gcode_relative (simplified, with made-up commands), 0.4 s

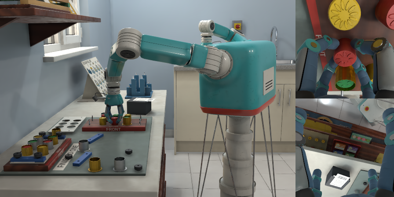R 280 -265 257, 0 0 -100, 0 100 0, 126, tips 0 -73 123, 72 0 123, 0 72 123, -72 0 123. L 488 320 49, 0 0 -100, 96 -27 0, 27, tips 0 21 122, 20 0 122, 0 -19 122, -20 0 122. Base. Camera -459 1517 457, 53 -83 -20, -85 -53 -2

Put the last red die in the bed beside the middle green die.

T2 G91 G1 X0.0 Y0.0 Z0.0 A0.0 B0.0 C0.0 S40.0
T2 M100 (thumb) 0.0 14.6 2.7
T2 M100 (index) 19.4 -0.5 4.8
T2 M100 (middle) 0.0 -17.6 4.2
T2 M100 (ring) -18.2 -0.5 4.2
